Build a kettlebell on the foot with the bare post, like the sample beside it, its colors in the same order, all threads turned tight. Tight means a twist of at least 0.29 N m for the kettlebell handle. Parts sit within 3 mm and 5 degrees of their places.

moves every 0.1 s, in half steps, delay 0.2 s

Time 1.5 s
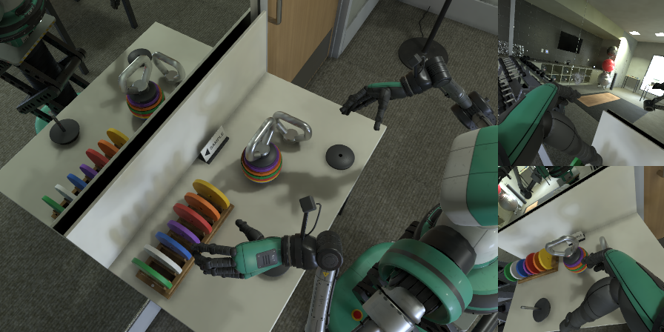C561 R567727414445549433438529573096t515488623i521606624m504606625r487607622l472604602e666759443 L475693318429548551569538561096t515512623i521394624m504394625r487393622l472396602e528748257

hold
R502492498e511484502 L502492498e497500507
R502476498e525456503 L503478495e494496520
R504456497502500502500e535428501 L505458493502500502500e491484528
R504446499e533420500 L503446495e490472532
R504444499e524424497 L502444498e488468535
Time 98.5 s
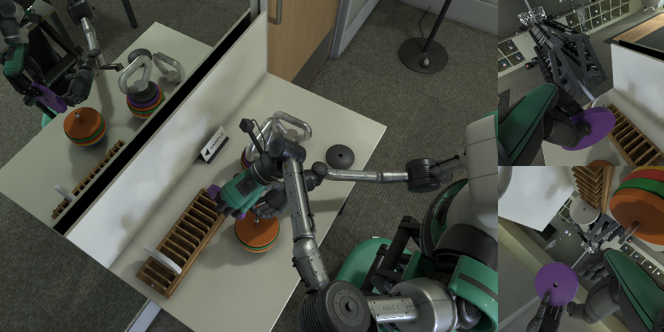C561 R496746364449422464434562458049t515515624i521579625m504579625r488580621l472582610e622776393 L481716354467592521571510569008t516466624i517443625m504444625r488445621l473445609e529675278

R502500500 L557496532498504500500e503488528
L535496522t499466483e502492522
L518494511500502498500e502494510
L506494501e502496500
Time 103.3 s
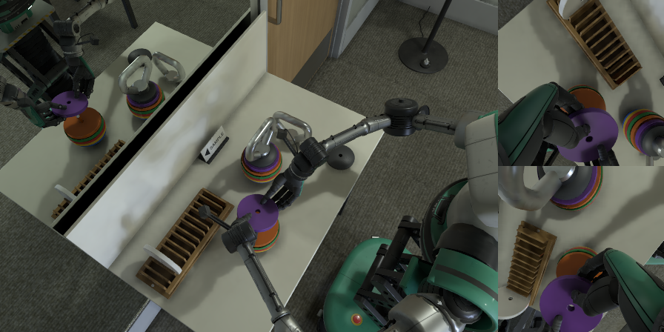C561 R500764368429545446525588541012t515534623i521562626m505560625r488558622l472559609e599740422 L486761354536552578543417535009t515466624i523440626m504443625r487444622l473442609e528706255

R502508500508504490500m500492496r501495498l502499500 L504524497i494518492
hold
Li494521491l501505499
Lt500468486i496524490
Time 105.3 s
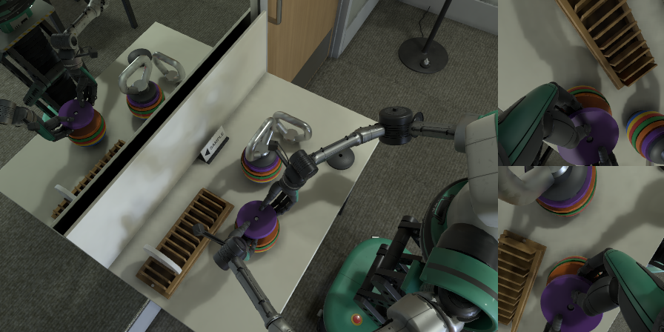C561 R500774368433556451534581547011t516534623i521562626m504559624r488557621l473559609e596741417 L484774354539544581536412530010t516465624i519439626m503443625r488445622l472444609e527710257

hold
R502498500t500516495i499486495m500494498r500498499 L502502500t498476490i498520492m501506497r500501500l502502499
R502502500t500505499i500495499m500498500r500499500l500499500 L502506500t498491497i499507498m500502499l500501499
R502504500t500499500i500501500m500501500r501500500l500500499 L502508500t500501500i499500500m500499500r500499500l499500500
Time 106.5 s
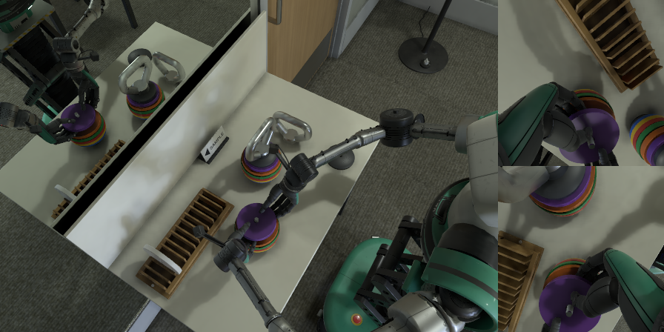C561 R501778369433556452534581548019t515531623i521567626m504563624r487562621l473563609e598743417 L483777352539546580537413531021t516473624i521433625m504441624r488439621l472435610e527710258

R516500519 L475490478m501490502r500497501
R523498522m501499499e517498525 L481470483m500497501
R525488524i500501500 L486450489m499504500r500501500
R525478524t500499501m500500501r499504500l500504500 L490444492m499506500
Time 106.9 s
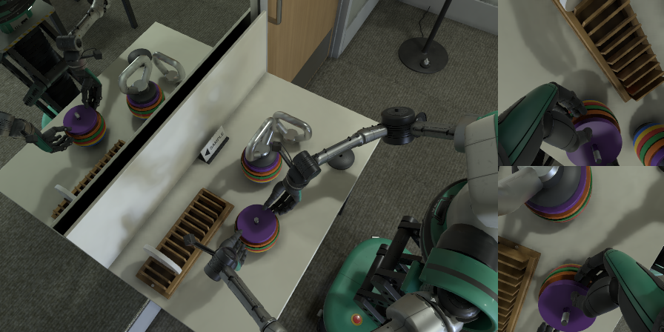C561 R503779372433557452535581548018t515531623i521565626m504565625r488562621l473563609e600744420 L477778347539546580537413532026t515472624i521434625m505429625r487432622l473432610e527711258

R520458521t500498501m499502501l499504500 L493450495r500501500
R515442515t500498501 L495462497
R508440509l499502500 L498478498
R503452504r500501501l500501500
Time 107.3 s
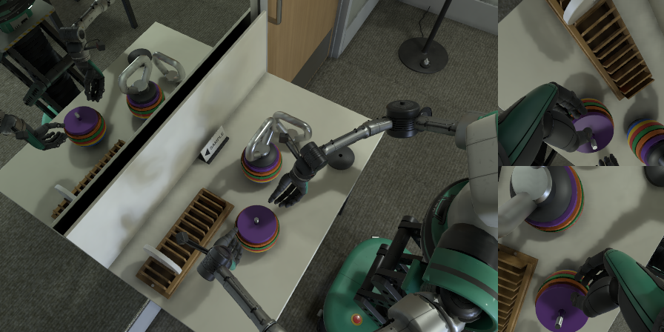C561 R508773377433557452534581548020t515530624i521566626m504564625r487565621l473566609e604742426 L475767346539546580537413532023t515472624i521434625m504434625r488433622l473432610e527708256

R502472500
hold
hold
hold
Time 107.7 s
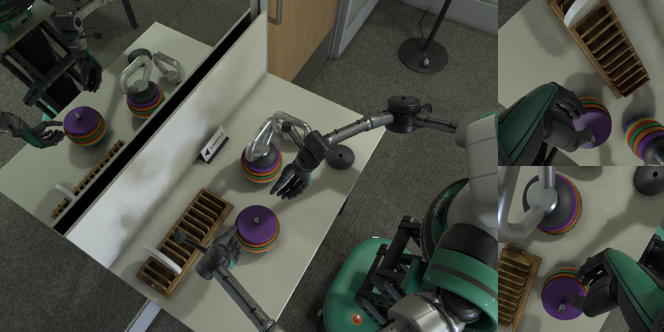C561 R509765378433557452535581548021t515529624i521566626m504565625r487566622l472568609e603740427 L475765345539546580537413532023t515472624i521434625m504434625r488434622l473432610e527708256

R500500500
hold
R498502500 L500500498
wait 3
R517502513500498502500 L521496514500500502500
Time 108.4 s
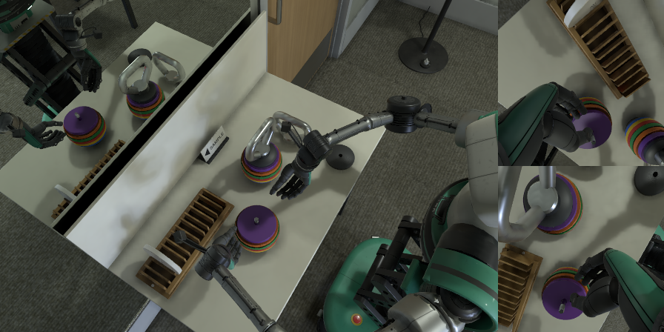C561 R508765378433557452535581548021t515529624i521566626m504565625r487566622l472568609e602740427 L475765345539546580537413532023t515472624i521434625m504434625r488434622l473432610e527708256

R536506530 L543492531500502502500
R556508550501494506500e563510551 L566480544499504504500
R571510562502490508500e583510561 L582468554499506504500
R583514570504488509500e602510566 L595464561499508506500
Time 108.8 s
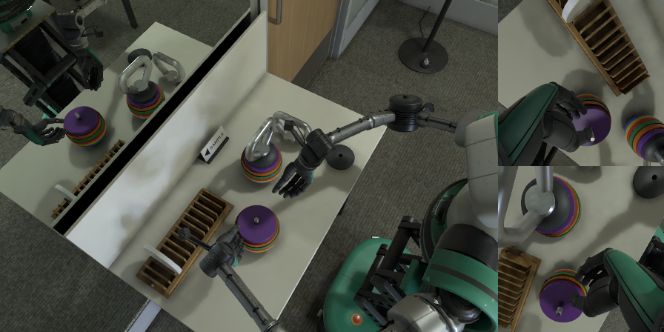C561 R513766381433556452533581548021t515529624i521566626m504565625r487566622l472568609e609742432 L480765349539546580538413531023t515472624i521434625m504434625r488434622l473432610e528707255

R587518573504488509500e615508559 L600470566499508506500e497482507
R585514573502486512500e622500552 L601482570500506508500e493480518
R583514570502486512500e622490544 L600494575502506508500e487482529
R578516565504488509500t500499500e617482535 L600508576503504507500e481490540
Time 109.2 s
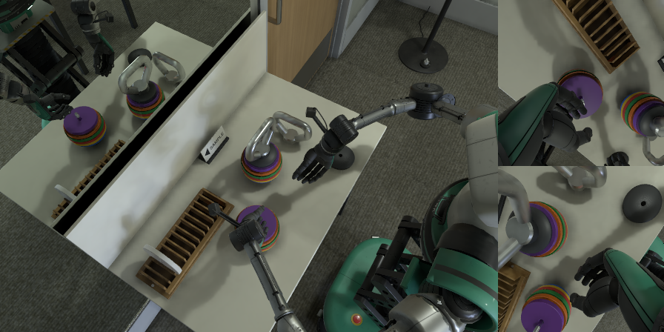C561 R530769396433552447523582552021t515529624i521566626m504565625r487566622l472568609e632743445 L499758362541548577544415530023t515472624i521434625m504434625r488434622l473432610e528703256

R571512562504488509500 L597514579505502505500e479488551
R566510557502488510500 L595522580505502505500
R563510553502490508500 L593528580505502507500
R561512551502490508500 L591532580507500507500
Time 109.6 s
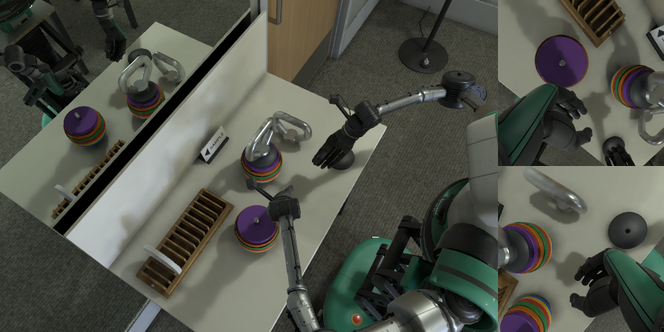C561 R545771409434548442512582556022t515528624i521566626m504565625r487566622l472568609e656738450 L520760378540549578549417527023t515472624i521434625m504434625r488434622l473432610e524701266

R556510548503490507500 L586532579507500505500e481502591
R544508538503492506500 L574528567507500503500e487504582
R534506530501496504500 L557524552505498503500e492508567
R527500525501496504500 L548514546505498503500e496532554
